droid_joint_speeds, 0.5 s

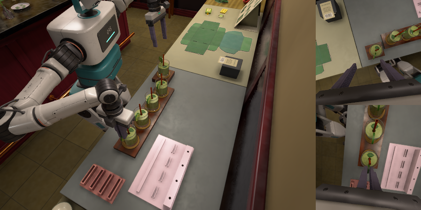R joints 125 91 -116 125 -85 98 -44, 321 -403 128, 0 0 -100, 98 -22 0, 9. L joints 119 56 -92 130 108 -90 54, 354 187 223, 16 -6 -98, -35 -94 0, 92. Torso joints 321. Camera 563 -727 760, -16 62 -77, 97 22 -3

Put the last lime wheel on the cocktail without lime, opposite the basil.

[0.04, -0.02, 0.08, -0.02, 0.08, 0.10, 0.01, 0.86, 0.00, 0.00, 0.00, 0.00, 0.00, 0.00, 0.00, 0.28, 0.000]
